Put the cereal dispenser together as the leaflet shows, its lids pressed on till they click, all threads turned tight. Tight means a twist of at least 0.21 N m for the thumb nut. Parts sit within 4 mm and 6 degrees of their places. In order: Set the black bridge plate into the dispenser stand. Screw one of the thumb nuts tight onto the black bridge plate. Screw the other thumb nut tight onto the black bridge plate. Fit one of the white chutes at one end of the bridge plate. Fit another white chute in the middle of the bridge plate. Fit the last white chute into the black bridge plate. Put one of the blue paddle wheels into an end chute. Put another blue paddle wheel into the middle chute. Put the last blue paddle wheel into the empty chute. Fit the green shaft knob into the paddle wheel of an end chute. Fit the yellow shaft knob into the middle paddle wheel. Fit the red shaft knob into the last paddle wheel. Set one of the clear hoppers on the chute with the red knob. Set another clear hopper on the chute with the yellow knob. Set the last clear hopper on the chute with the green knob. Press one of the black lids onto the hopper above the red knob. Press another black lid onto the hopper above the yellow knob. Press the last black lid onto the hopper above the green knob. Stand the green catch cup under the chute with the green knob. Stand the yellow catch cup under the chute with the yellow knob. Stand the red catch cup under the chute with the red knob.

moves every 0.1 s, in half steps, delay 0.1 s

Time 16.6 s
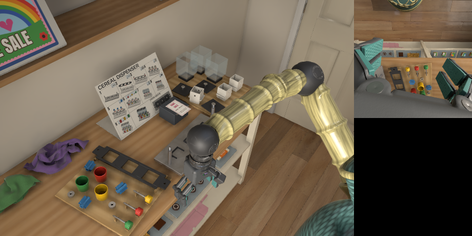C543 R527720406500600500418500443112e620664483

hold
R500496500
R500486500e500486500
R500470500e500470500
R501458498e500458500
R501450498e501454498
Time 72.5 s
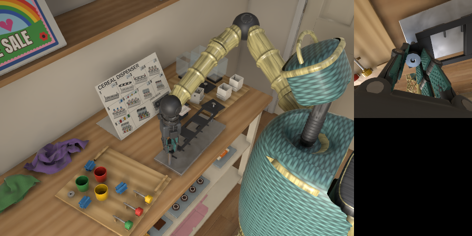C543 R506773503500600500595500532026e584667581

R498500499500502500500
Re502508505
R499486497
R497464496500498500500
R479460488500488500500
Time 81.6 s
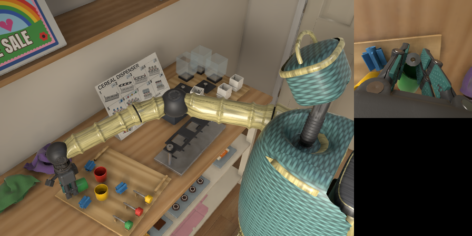C543 R403793457500600500438500578026e511711506

R538400531500466500500
R550408539499466497500
R561420549499464497500
R571432555499464497500
R577444563499466497500
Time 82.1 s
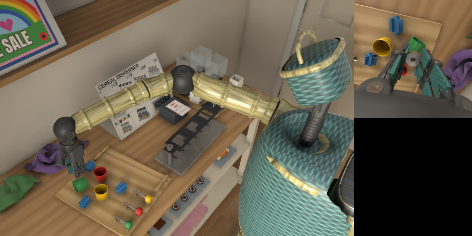C543 R414768466499600500417499555026e519694525

R581452567499466497500
R585462569499464497500
R585468569499464497500
R586474571499464497500
R588480572501466498500
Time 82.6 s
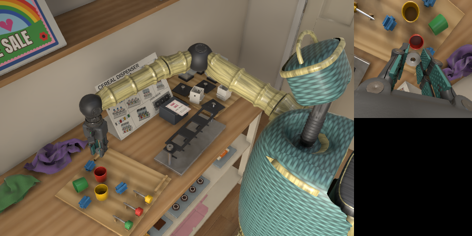C543 R436756483499600500403499526026e536685550

R589484570501466498500
R590488571499464497500
R590492571499464497500e585502573
R589494570501466498500e585510569
R588496572501466498500e589506564
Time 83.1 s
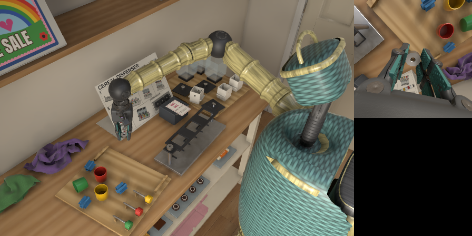C543 R460752502499600500400499493026e559682571

R589500573499464497500e592506559
R590502571500464496500e595508556
R590502571501466498500e599514553
R589504570501466498500
R589508570501464498500
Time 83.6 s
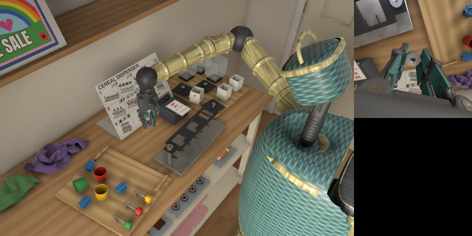C543 R484751521500600500408500461026e585685587

R588508572501464498500
R589508573501466498500
R590510571501466498500e611520528
R589512570501464498500e612524524
R589514570501464498500e613524518
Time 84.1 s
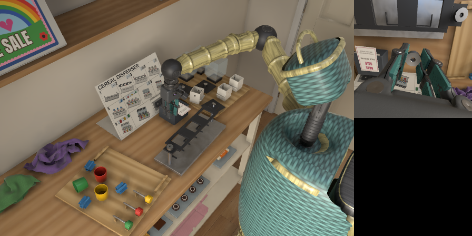C543 R508753539499600500425500434026e614689596

R589514570501466498500e609526512
R589514568501466498500
R587514569501466498500
R587518569501466498500
R587518569501466498500
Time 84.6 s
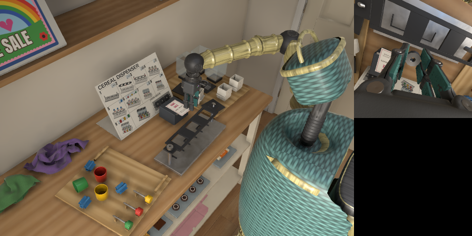C543 R532757558500600500451500413026e645695599

R588518568501464498500
R585516564501466498500e600530481
R569514555501472498500
R552512540501480498500
R526506521501490498500
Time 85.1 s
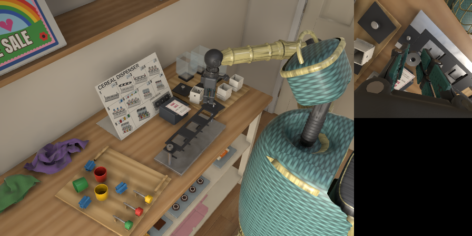C543 R555762576500600500480500402026e674702594

hold
hold
hold
hold
hold
